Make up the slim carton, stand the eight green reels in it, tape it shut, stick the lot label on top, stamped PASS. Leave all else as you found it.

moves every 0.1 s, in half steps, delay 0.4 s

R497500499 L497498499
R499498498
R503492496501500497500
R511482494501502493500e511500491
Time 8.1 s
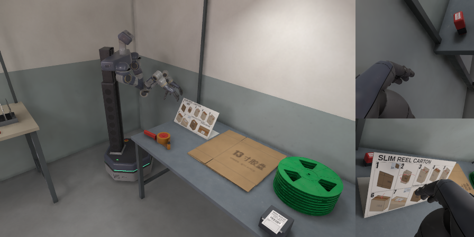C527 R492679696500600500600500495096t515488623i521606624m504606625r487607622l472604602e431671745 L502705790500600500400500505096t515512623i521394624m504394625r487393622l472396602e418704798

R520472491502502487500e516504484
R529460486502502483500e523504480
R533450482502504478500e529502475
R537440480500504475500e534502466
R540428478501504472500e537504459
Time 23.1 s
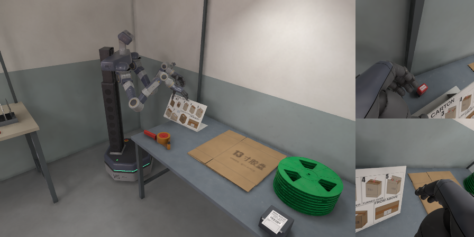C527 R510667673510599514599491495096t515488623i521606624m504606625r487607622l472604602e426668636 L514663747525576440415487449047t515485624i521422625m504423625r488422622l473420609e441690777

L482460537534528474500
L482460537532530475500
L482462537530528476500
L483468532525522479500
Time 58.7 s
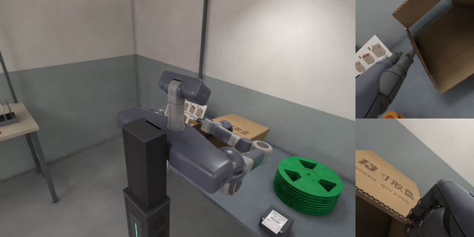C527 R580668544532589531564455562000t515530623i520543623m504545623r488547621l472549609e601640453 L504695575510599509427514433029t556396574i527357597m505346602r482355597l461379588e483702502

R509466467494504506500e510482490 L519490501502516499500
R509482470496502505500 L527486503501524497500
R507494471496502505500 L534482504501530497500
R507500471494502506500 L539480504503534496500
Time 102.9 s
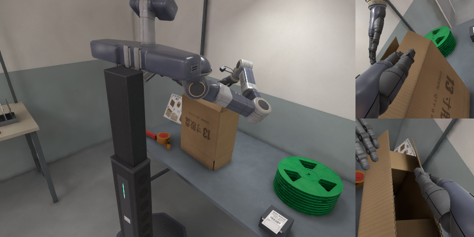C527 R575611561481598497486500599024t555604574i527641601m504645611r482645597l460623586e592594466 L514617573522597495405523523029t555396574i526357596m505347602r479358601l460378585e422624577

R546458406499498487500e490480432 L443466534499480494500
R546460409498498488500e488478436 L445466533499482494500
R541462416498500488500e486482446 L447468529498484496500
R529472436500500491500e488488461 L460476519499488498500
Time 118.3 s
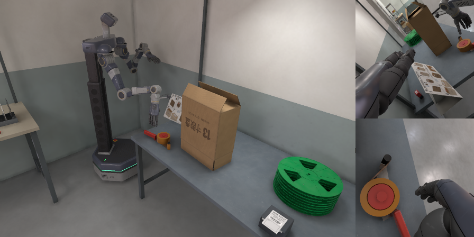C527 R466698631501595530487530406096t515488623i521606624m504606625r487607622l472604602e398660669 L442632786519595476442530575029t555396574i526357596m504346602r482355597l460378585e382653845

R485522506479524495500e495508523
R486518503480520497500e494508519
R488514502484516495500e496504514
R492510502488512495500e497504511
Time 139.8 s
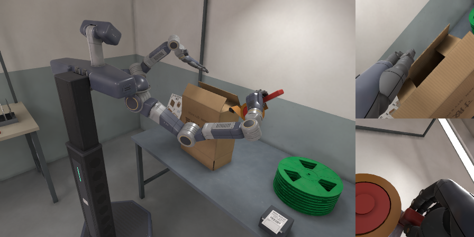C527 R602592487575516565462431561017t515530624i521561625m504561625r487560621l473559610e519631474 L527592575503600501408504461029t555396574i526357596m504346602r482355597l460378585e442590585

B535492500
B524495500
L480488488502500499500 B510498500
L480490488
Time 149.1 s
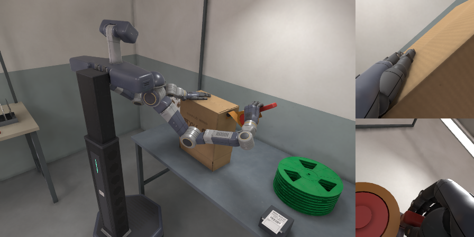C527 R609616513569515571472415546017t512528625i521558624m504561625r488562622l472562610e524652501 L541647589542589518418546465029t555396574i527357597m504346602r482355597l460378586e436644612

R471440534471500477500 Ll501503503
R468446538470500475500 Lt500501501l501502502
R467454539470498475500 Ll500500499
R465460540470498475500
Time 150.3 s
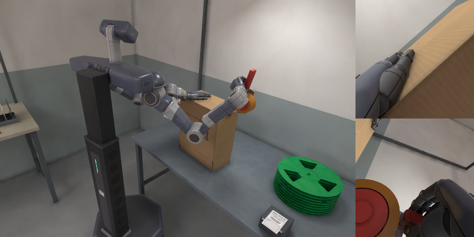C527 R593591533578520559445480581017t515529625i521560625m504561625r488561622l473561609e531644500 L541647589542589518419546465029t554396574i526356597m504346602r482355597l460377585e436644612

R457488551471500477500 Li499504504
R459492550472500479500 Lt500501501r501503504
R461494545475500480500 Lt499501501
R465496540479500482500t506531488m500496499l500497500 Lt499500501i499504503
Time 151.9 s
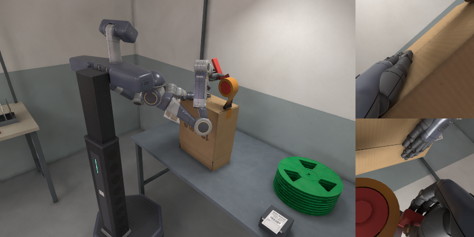C527 R565588568587512548454555569017t515529625i522560624m504562626r488562622l472562610e538634503 L541647589542589518418546465029t551395575i527356596m505346601r483355596l461377585e436644611

R483504519 L491484496498498508500m500506507
R490502510 L484466491t502501501i500501502m500506507
Rt509532487 L475458484502500495500t505501500l500500499
R495500498 L469466481510498481500t506501499i500499500m499499499r500498498
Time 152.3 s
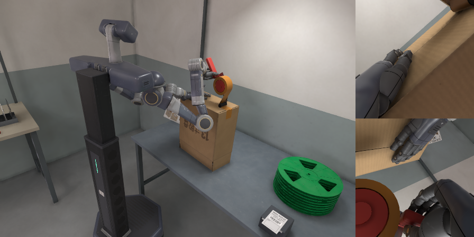C527 R559589576587512548454556569017t515528625i522559624m504561625r488562622l472562610e540632508 L541647589541590518418545464029t550394574i527356594m505346601r483354596l460377585e437643611

L462488477517498468500t504501499m499496495
R496500497 L460502477520498457500m499496495r500498497e444552499
L459508475520500453500m500497497
Ri499492497 L459508475522500453500
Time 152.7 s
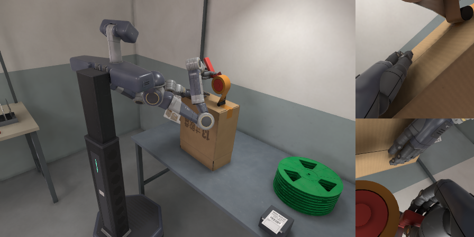C527 R557589579587512548454557569017t515528625i522559624m504561625r488562622l472562610e540632509 L537640587542589519419546464026t553395575i527357597m505352607r483358601l460378586e437643611

Rl501494498 L460510477522498453500
L465516478520498457500
L474528482515500469500e461522492
Rl501496499 L486538492510500481500
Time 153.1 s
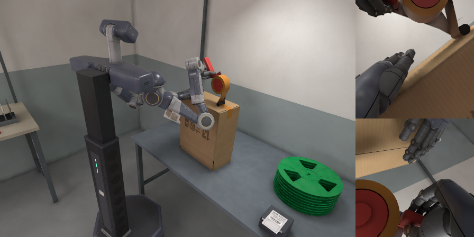C527 R557589579587512548454557569017t515528625i522559624m504561625r488562622l472562610e540632509 L530639582567567531439574472029t555396574i527356597m504347602r483356598l460378585e423655610

L498542501506500490500
L506542506
L508536510
L508528510
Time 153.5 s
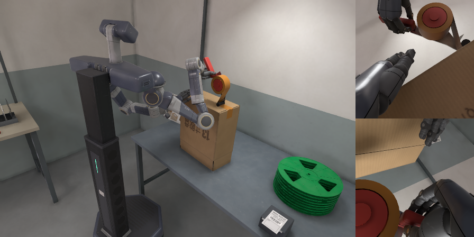C527 R557589578587512548454557569017t515528625i521559624m504561625r488562622l472562609e540632509 L524642579582544538461590481030t555396574i527356597m505347602r483356597l460378585e415661607

L507518508
L503512505l500499500
Rt510533487
Ll500502503
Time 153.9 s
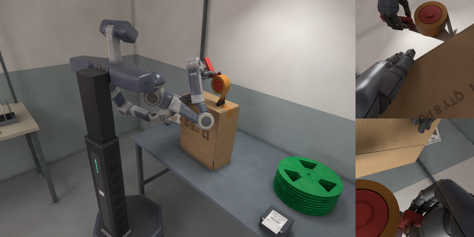C527 R557589579587512548454556569017t515528625i521559624m504561625r488562622l472562609e540632509 L525651579584539539465592484030t555396574i527356597m505347602r483356597l460378585e413662607

Ll500505506
Rt510532487 Ll500506507
hold
Re500496475 Ll499505506
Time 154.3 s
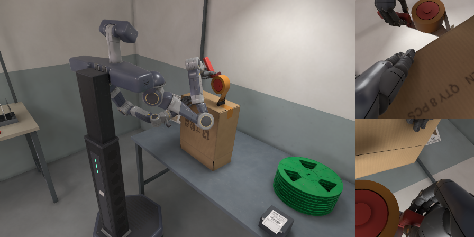C527 R557589579587512548454556569017t515528625i521559624m504561625r488562622l473562609e540632509 L526654580584539539465592484030t555396574i527356597m505347602r483356597l460373580e413662607

Re504486457 Ll499506506
Re502488462 L500504500l499506507
Ll499506507
hold
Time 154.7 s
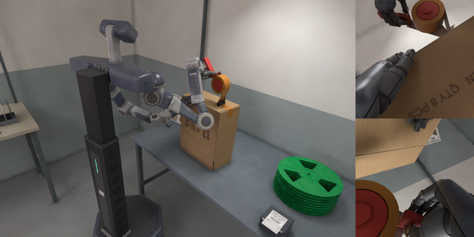C527 R557589579587512548454556569017t515528625i521559624m504561625r488562622l473562609e541631507 L526653580584538539465592485030t555396574i527356597m505347602r483356597l460375582e413661607

Rt510533487 Ll500504504
hold
hold
Ll500502502
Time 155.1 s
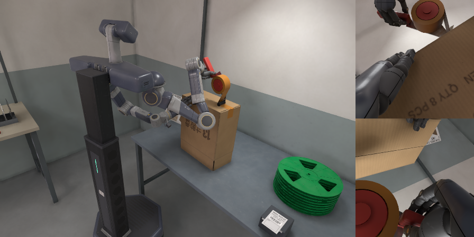C527 R557589579587512548454556569017t515528625i521559624m504561625r488562622l473562609e541628503 L526654580584538539465592484030t555396574i527356597m505347602r483356597l460378586e413662607

R498502501i499493498 Ll500501501
R496504509
R489504522501502502500 Ll500501500
R483504535498502501500 Ll501500500
R476504543498502501500
R470504549498502501500 Ll501501501
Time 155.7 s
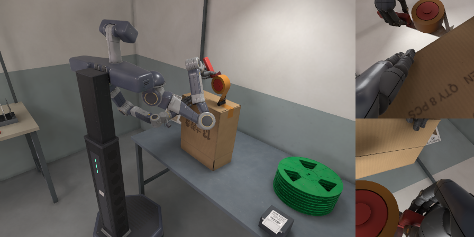C527 R557589580587512548454557569017t515528625i521559625m504561625r488562622l473562609e541628503 L526654580584538539465592484030t555396574i527356597m505347602r483356597l460379587e413662607

R463502552 Ll500501501
R457502555m500495498
R455502555 Ll499500500
R453500556 Ll500500501
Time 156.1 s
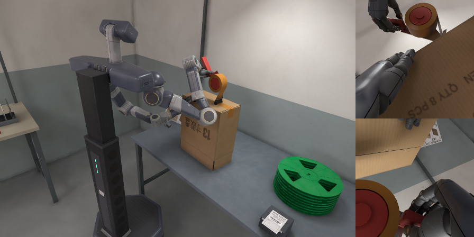C527 R553590587587512547456559567017t515528625i521559625m504561625r488562622l473563609e543625508 L526654581583539539465592484030t555396574i527356597m505347602r483356597l460378586e413662607

R453500556
R453502556501500502500 Ll501500500
R453502556 Ll500500499
R451502557
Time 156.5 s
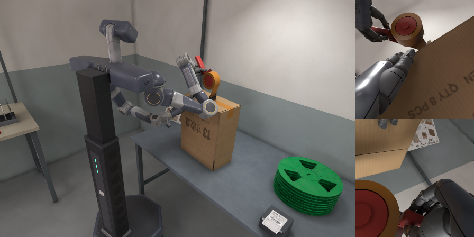C527 R544590599588512546456560567017t515528625i521559625m504561625r488562622l473563609e545620520 L526654581583539539465592484030t555396574i527356597m505347602r483356597l460378586e413662607

R453502556
R453502556
R454502553503500501500l500496499 Ll500501501
R457502551
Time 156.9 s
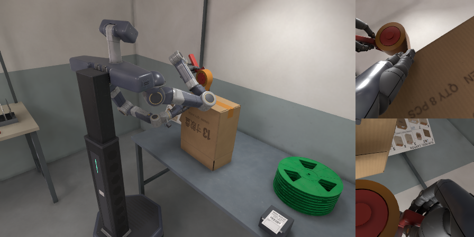C527 R534590611588512546456560567017t515528625i521559625m504561625r488562622l473562609e544614533 L526654581583539539465592484030t555396574i527356597m505347602r483356597l461378586e413662607

R462504546501500502500
R464504543500500500500e481484536
R467508539498500496500
R468516538493500495500
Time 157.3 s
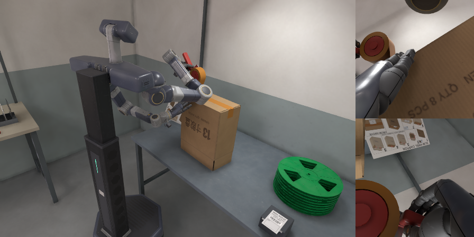C527 R524590625588512546457561566017t515528625i521559625m504561625r488562622l472563609e539608549 L526654581583539539465592484030t555396574i527356597m505347602r483356597l461378586e413662607

R468528538485500490500r500493497
R468538538479500482500 Ll499500501
R469546535474500478500
R469550535471500477500r501493497 Ll499499499
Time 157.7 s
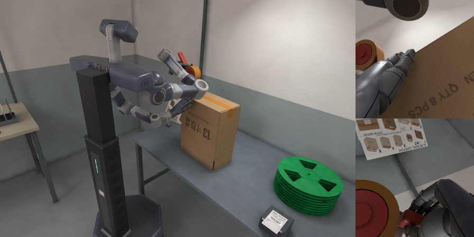C527 R517592633588511546459564564017t515528625i521559625m504561625r488562622l472563609e535605555 L526654581583539539465592484030t555396574i527356597m505347602r483356597l461378586e413661607

R472554532471500477500 Ll500501500
R476556527474500478500 Ll499499498
R480558522474500478500t511533487r500494498
R481562520471500477500 Ll499499499
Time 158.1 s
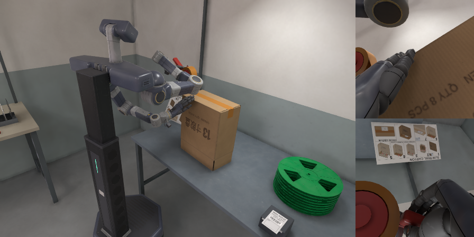C527 R510602642590505543472584547017t515528625i521559625m504562625r487563622l472563609e526600567 L526654581583539539465592484030t555396574i527356597m505347602r483356597l460378586e413661607

R484564516471500477500
R486564512472500479500
R490562508472498479500
R493560504472498479500
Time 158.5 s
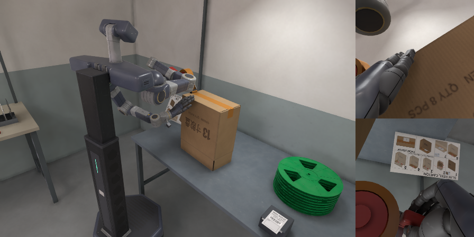C527 R506613647590499543488595528017t515528625i521559625m504562625r488563621l473563609e519600573 L526654581583539539465592484030t555396574i527356597m505347602r483356597l460377585e413661607

R496550502479500482500
R498536501487500489500
R499518498495500496500
R499506498
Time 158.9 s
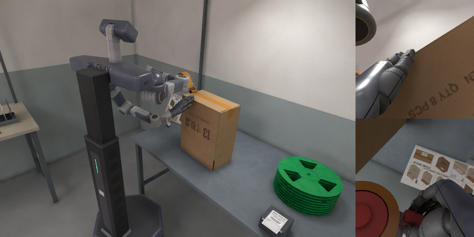C527 R504628650589492544509600501017t515529625i521559625m504562625r487563621l473563609e508605579 L526654581583539539465592484030t555396574i527356597m505347602r483356597l460377585e413661607

R499500498
Ll500500501
hold
hold
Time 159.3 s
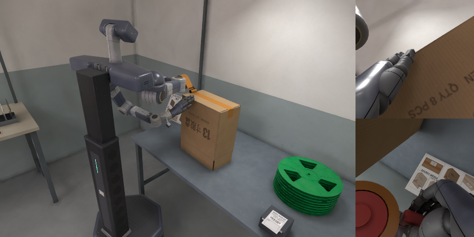C527 R504633651589489545516599493017t515529625i521559625m504562625r487563621l473563609e505607580 L526654581584539539465592484030t555396574i527356597m505347602r483356597l460377585e413661607

L500504500l500501501
L500508500l500502502
L499514498l500502502
L499514498r499500501l500501500
L501512497i500499499r499501502l500499499
